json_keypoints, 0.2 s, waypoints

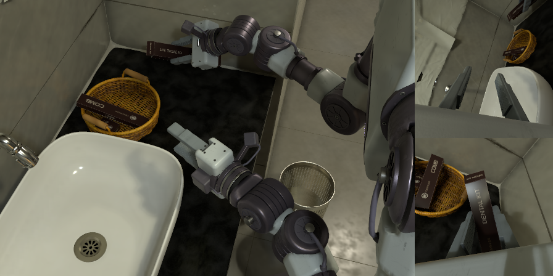R 550 -410 139, 79 -19 -58, 20 -82 54, 36. L 427 -44 262, 85 -51 -9, -15 -8 -99, 50. Camera 233 509 968, 15 -62 -77, -97 -26 2
{"right": {"points": [454.5, -388.1, 208.3, 544.3, -387.6, 124.1, 555.4, -433.1, 154.0]}, "left": {"points": [324.8, 17.7, 272.9, 421.8, -46.6, 227.2, 432.6, -41.1, 296.4]}}

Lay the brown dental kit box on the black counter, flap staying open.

{"right": {"points": [475.6, -416.9, 183.8, 547.2, -418.1, 84.1, 550.6, -466.6, 100.4]}, "left": {"points": [325.2, 17.7, 272.8, 422.2, -46.6, 227.3, 432.9, -41.2, 296.4]}}
